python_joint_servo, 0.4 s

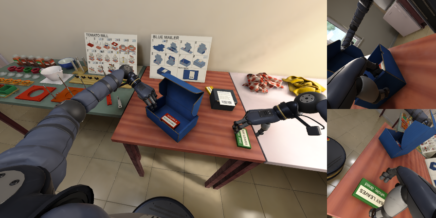R joints 93 57 -106 87 130 -64 -77, 519 -260 51, 0 0 -100, -5 100 0, 76, tips 15 1 124, 24 92 125, 7 93 125, -10 40 66, -21 39 60. L joints 62 40 -56 61 122 -97 -107, 549 212 55, 1 -40 -92, 53 78 -33, 22, tips 15 -28 125, 23 -64 126, 6 -66 126, -10 -40 66, -22 -39 60. Torso joints 611. Base. Camera 127 22 522, 66 19 -73, 28 -96 0
right.servo_j([1.624, 1.000, -1.847, 1.512, 2.262, -1.116, -1.341])
right.gripper.move(0.076)
right.move_thumb(0.015, 0.001, 0.124)
right.move_index(0.024, 0.092, 0.125)
right.move_middle(0.007, 0.093, 0.125)
right.move_ring(-0.010, 0.040, 0.066)
right.move_little(-0.021, 0.039, 0.060)
left.servo_j([1.088, 0.691, -0.979, 1.059, 2.135, -1.699, -1.869])
left.gripper.move(0.022)
left.move_thumb(0.015, -0.028, 0.125)
left.move_index(0.023, -0.064, 0.126)
left.move_middle(0.006, -0.066, 0.126)
left.move_ring(-0.010, -0.040, 0.066)
left.move_little(-0.022, -0.039, 0.060)
torso.move(0.611)
base.move(0.000, 0.000, 0.000)

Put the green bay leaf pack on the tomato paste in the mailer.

right.servo_j([1.564, 0.983, -1.874, 1.493, 2.265, -1.050, -1.394])
right.move_index(0.024, 0.093, 0.125)
right.move_ring(-0.010, 0.040, 0.065)
left.servo_j([1.087, 0.692, -0.979, 1.066, 2.135, -1.696, -1.865])
left.gripper.move(0.008)
left.move_thumb(0.015, -0.035, 0.124)
left.move_index(0.023, -0.055, 0.126)
left.move_middle(0.006, -0.057, 0.126)
left.move_little(-0.021, -0.039, 0.060)
